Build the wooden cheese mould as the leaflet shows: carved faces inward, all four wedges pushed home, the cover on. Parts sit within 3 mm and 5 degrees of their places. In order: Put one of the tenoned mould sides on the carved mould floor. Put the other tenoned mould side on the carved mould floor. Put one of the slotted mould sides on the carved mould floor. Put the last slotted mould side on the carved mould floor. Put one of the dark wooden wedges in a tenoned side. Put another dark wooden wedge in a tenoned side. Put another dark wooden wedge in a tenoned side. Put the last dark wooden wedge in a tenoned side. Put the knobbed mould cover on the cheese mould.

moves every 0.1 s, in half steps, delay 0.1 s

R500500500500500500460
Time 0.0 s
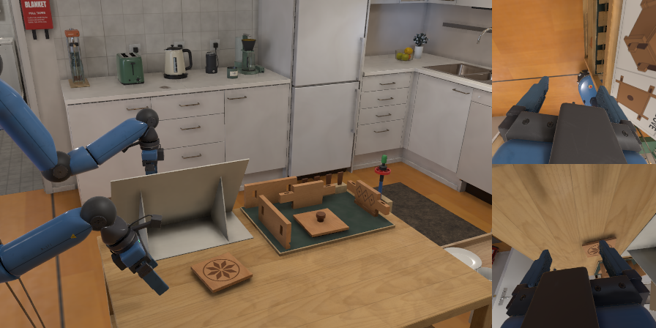C524 R450674473546587518458503591094e350649445 L420675610500600500512500401094e356641569

R500494500497494499460
R498484501493486498460
R497474499487478498460
R496468499480470498460
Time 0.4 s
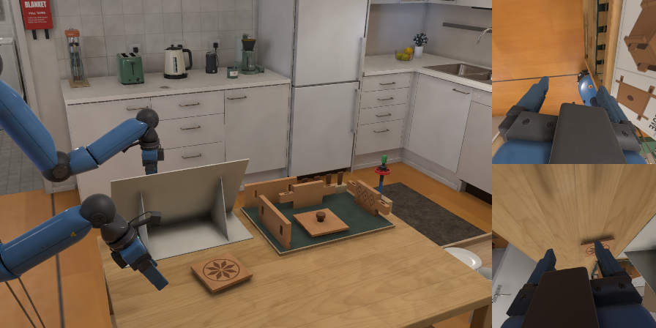C524 R450671473545587518452507587070e350648445 L420675610500600500512500401094e356641569

R492464502478462497472
R488466502475456495500
R484470501474454498500
R480474504474454498500
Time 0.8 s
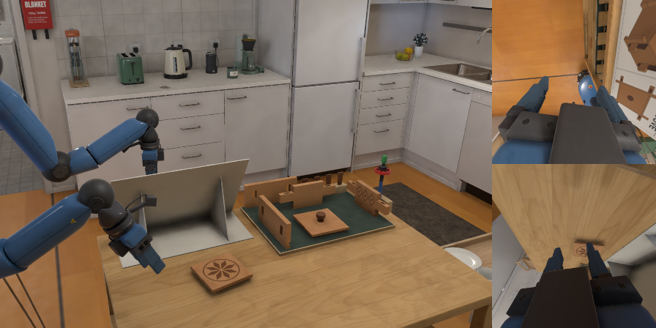C524 R448664474543589516428523566040e353648446 L420675610500600500512500401094e356641569

R475480508476454497500
R471486509477452499500
R471494507477452499500
R471498509478452497500
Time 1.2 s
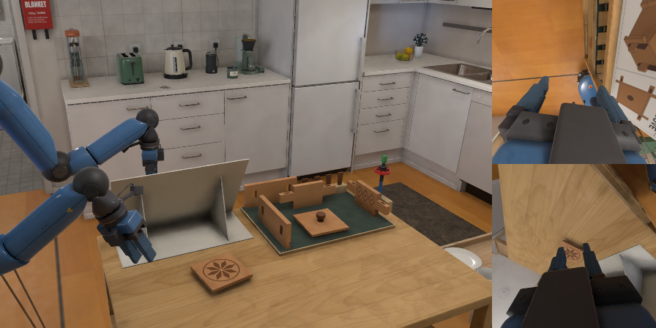C524 R442660475539591514411534530034e354648447 L420675610500600500512500401094e356641569

R470502510478452497500
R470506510480452496500
R472508511482450495500
R474508510482450495500
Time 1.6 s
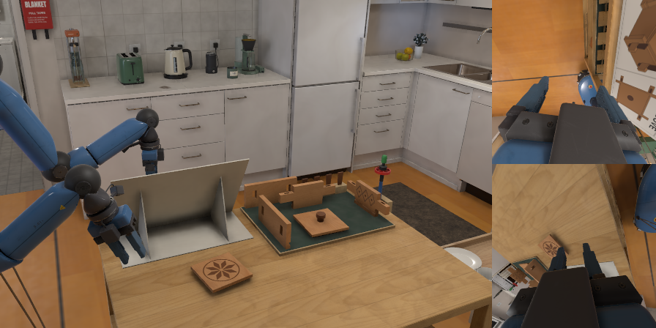C524 R435661477537592513408538490034e350648446 L420675610500600500512500401094e356641569

R473510509482450495500
R471510509484450495500
R471508509484450495500
R473506509484450495500
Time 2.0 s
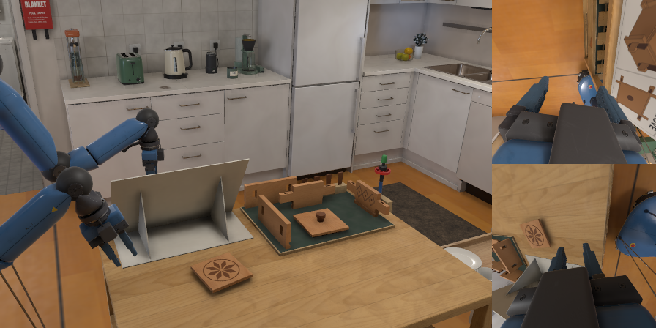C524 R429663479536592514422538451034e345649445 L420675610500600500512500401094e356641569

R473506509483450493500
R471506509483450493500
R471504507483450493500
R471502507483450493500
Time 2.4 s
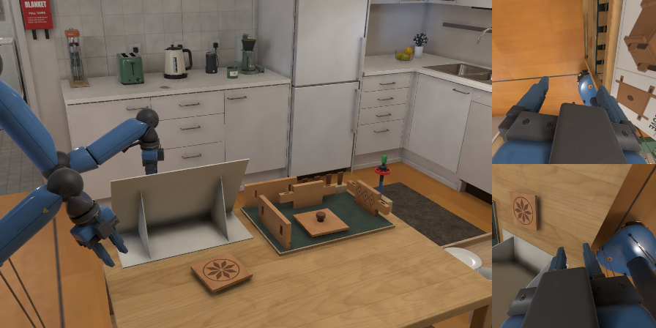C524 R423664481535592516449533420034e340649443 L420675610500600500512500401094e356641569

R471502507486450494500
R469502508486450494500
R469500508485450492500
R468500506485450492500
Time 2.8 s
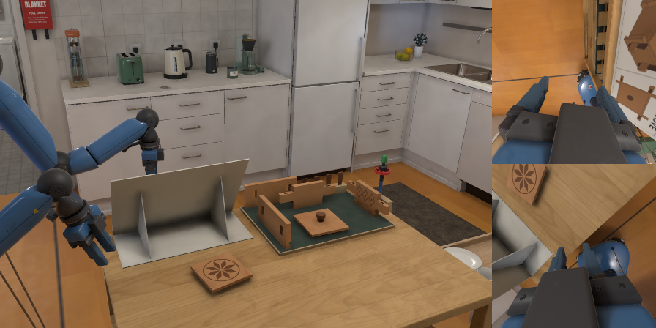C524 R416665483533593518486524404034e336649440 L420675610500600500512500401094e356641569

R468500506485450492500
R467498508485450492500
R469498508485452492500
R468498506486456494500
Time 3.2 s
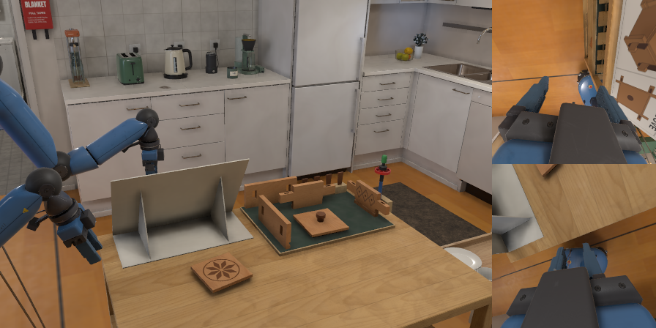C524 R409664485532593520525512404034e331649438 L420675610500600500512500401094e356641569

R468498506488462495500
R472500505490468495500
R478498503492476496500
R484498501496482499500
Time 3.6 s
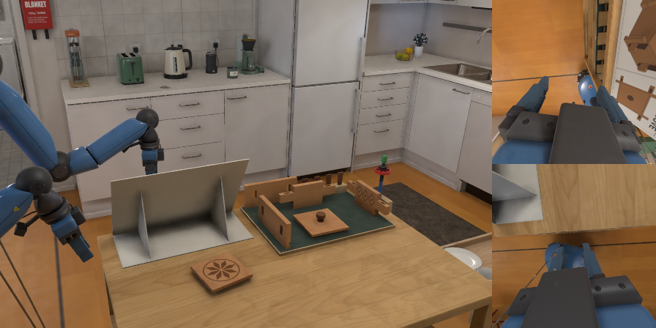C524 R403664486531593520551502414034e327648435 L420675610500600500512500401094e356641569

R490500501498490501500
hold
hold
hold
R499494498 L500494500
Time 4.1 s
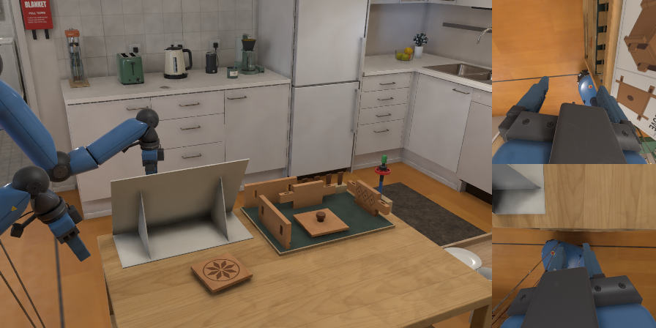C524 R401664486529593520556500417034e327648434 L420675610500600500512500401094e356641569

R499480498e497482499 L500480500e500482500
R500464500e497464499 L500462500e500464500
R498454501e500456500 L500452500e500456500
R498450501e503458501 L497450499e503458501
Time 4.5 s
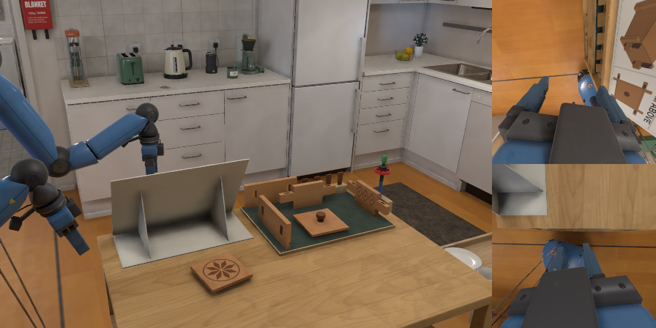C524 R401658486529593521556500417034e327644434 L420669610500600500512500401094e356637569

R500452500e503460501 L497452499e500458500
R500462500e497458499 L500462500e500460500
R500474500e492460494 L500476500e497462499
L500490500
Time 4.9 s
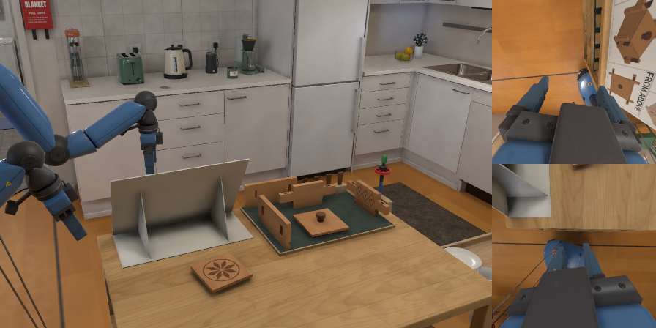C524 R401649486529593521556500417034e327635434 L420659610500600500512500401094e356628569

hold
hold
hold
hold
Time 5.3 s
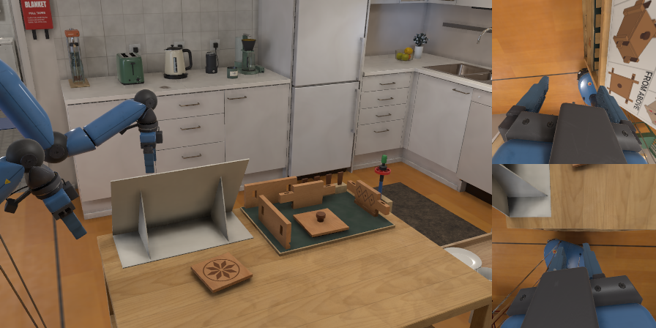C524 R401648486529593520556500417034e326632433 L420659610500600500512500401094e356625569

B500501500
B498506499
B495513497
B491521495
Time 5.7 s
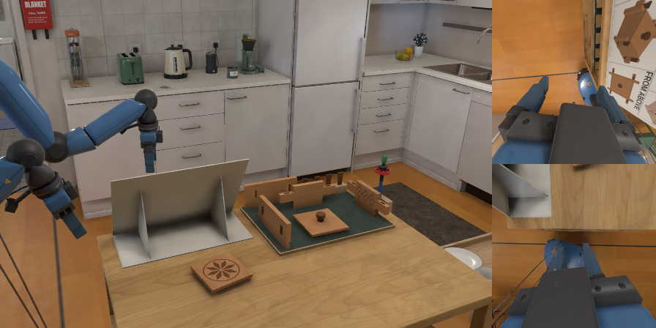C524 R400648487529593521556501417034e326632435 L420659611500600500512500401094e356625570

R496498508499500498500 B488528493
B486534492
B485538492
B484541491
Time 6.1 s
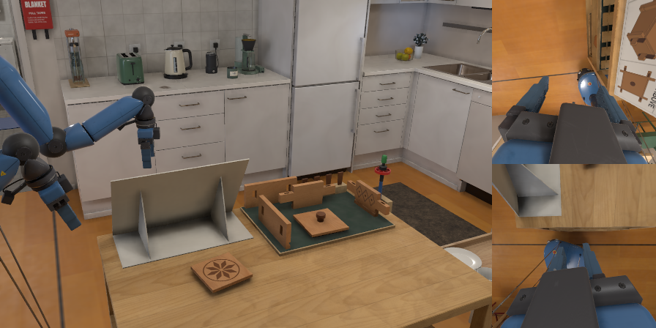C524 R393648498530593520554500416034e318632445 L415659622500600500510500400094e351625580

B484541490
B485539491
B486537492
B487532492
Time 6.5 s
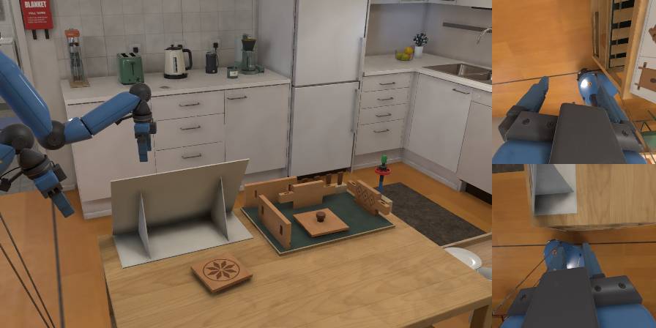C524 R384648513531593519552500415034e308632462 L409659636500600500507500400094e344625596

B489526493
B492519496
B496512498
B499505499
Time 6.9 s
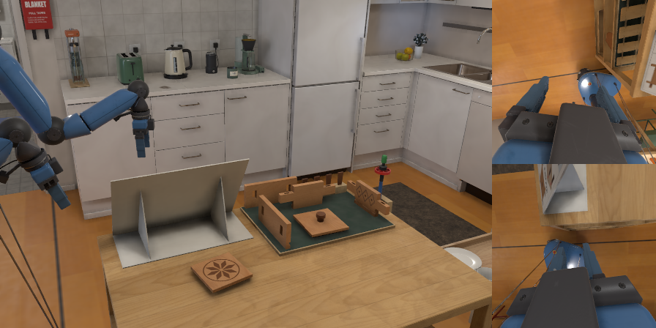C524 R378648522531593518551500414034e301632474 L406659645500600500505500400094e340625607

B500504497
B501508494
B502514491
B502519488
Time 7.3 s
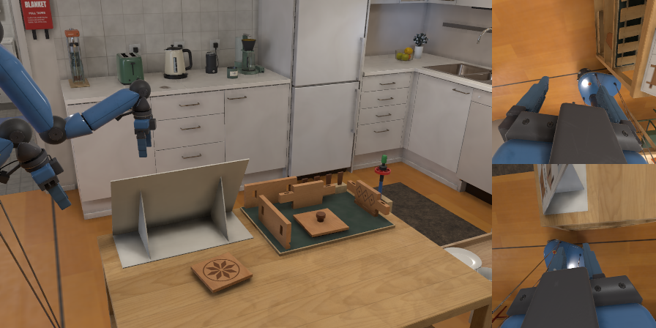C524 R379648522531593518549501413034e300632476 L408658645500600501504501400094e341625609

B502524485
B503529482
B504534478
B504538475
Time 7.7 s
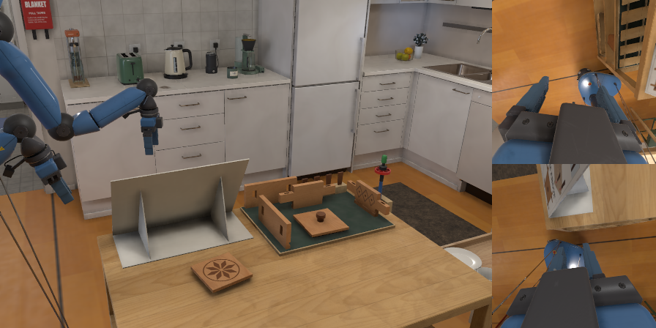C524 R378648531532593516545500411034e298632486 L414659651500600500499500400094e344625617

B505541473
B506545470
B506549468
B506552467
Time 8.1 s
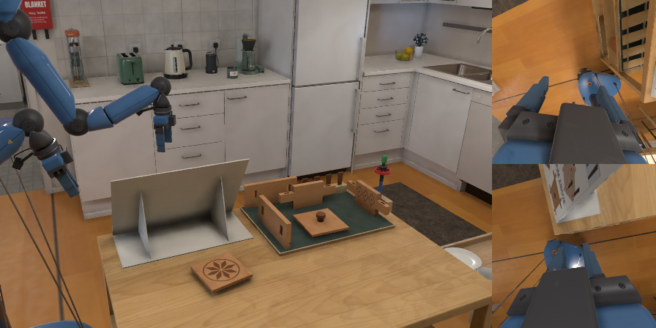C524 R379648541534593514537500407034e295632504 L425658659500600500490500401094e353625631

B507554465
B507556463
B507558462
B508559462
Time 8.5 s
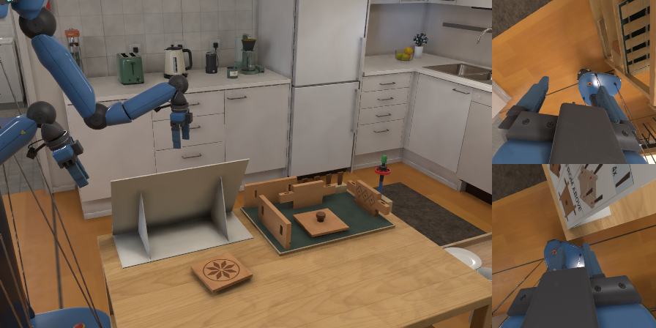C524 R382648557535593510526500403034e294632528 L440659668500600500479500402094e365625648

B508560461
B507560461
B507560461
B508559461
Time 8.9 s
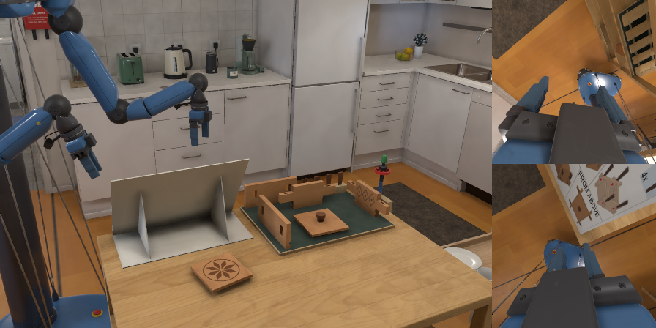C524 R387648572536593505514500401034e296632555 L458659676500600500467500405094e381625665

B508558462
B507556463
B507554464
B507552466
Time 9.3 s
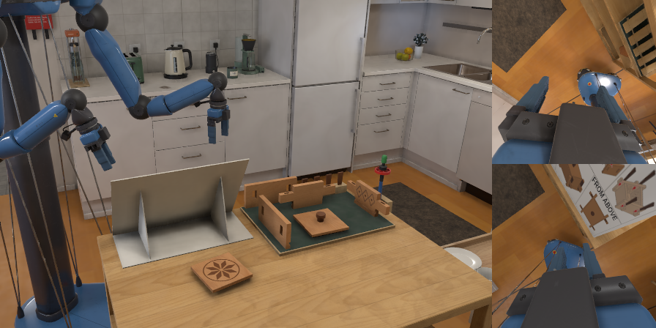C524 R393648587536593501502500400034e301632580 L476659681500600500456500410094e398625679

B506549468
B505546470
B505542473
B504538475
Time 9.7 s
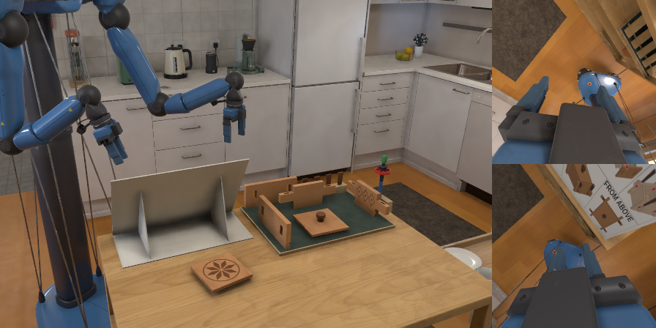C524 R399648598536593497493500400034e307632601 L492659684500600500448500415094e414625690

B504534478
B503530481
B503525484
B502520487
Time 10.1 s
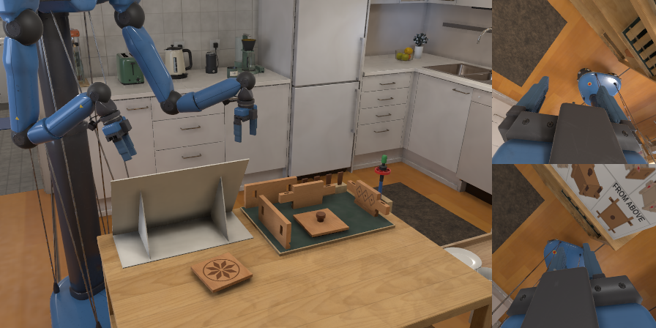C524 R405648605536593495486500401034e313632615 L502659685500600500442500418094e426625696

B501515490
B501509494
hold
hold
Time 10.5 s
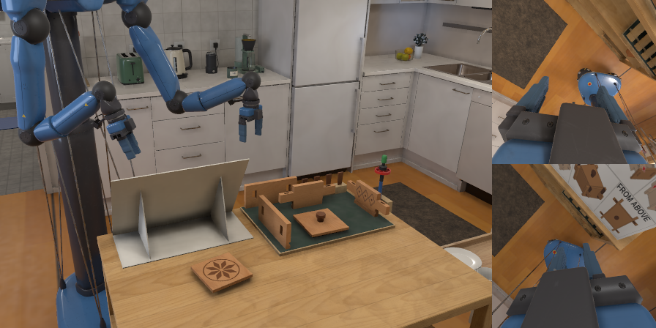C524 R407648608536593494484500401034e316632621 L506659685500600500440500420094e431625699

hold
hold
hold
hold
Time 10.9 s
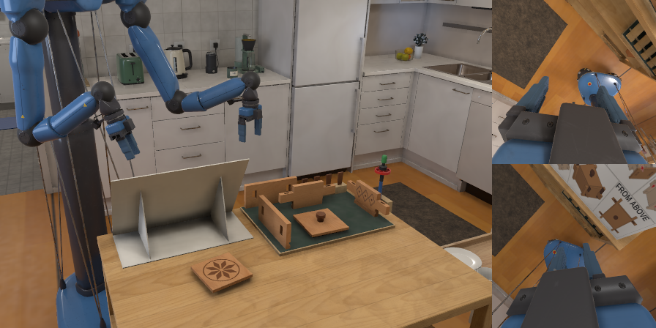C524 R406648607536593494484500401034e316632621 L506659684500600500440500420094e431625699

B501501500
B503504499
B506509499
B510515499
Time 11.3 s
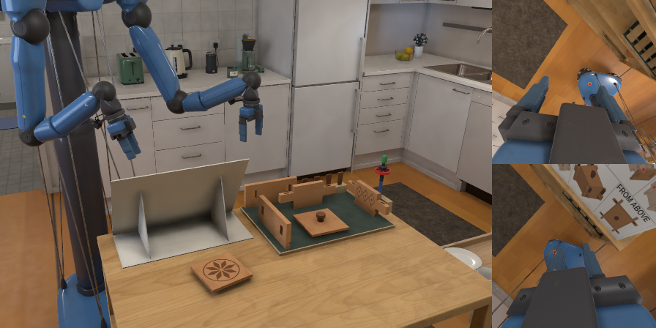C524 R407648608536593494484500401034e317632621 L507658685500600500440500420094e432625699

B514521498
B518526497
B522531497
B525535496
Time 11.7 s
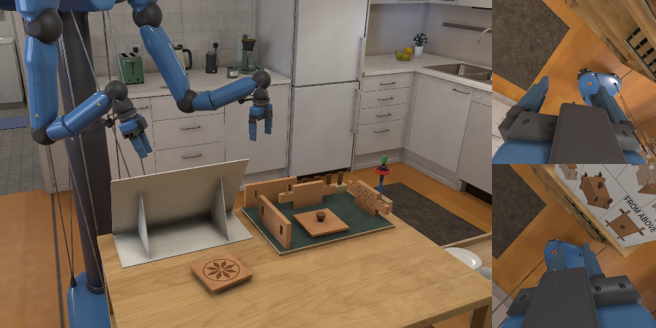C524 R418648611536593494483500401034e327632625 L519658688500600500440500420094e442625702

B527539496
B529543495
B532547495
B535550495
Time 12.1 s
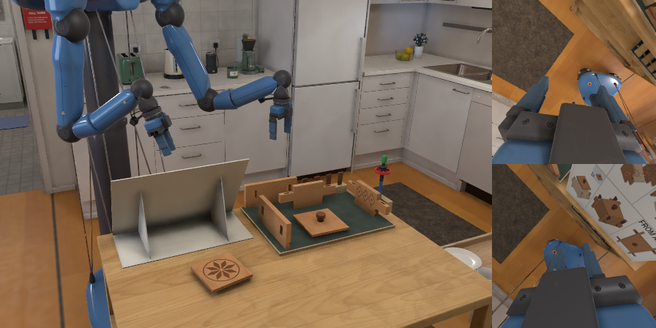C524 R438648617536593494481500402034e346632632 L540658692500600500438500421094e463625707

B537552495
B538554494
B539555494
B539556494
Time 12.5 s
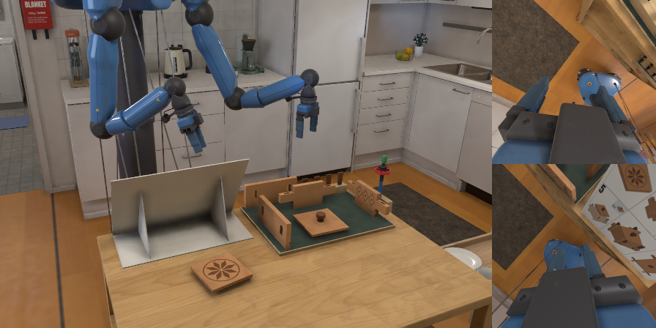C524 R466648625536593493480500402034e372632641 L568659698500600500437500422094e490625714

B539557494
B539557494
B539556494
B538555494
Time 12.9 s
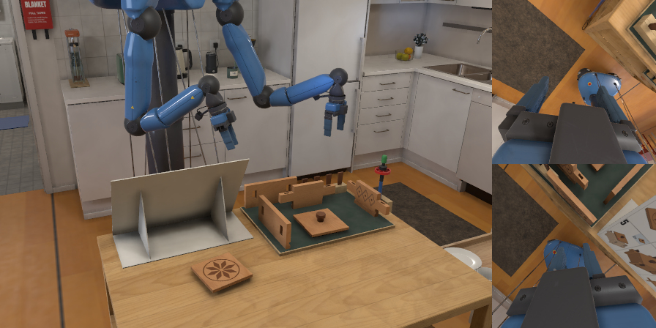C524 R494648633535593492478500402034e401632650 L598659704500600500436500423094e520625721

B537553494
B536551495
B534548495
B531544495
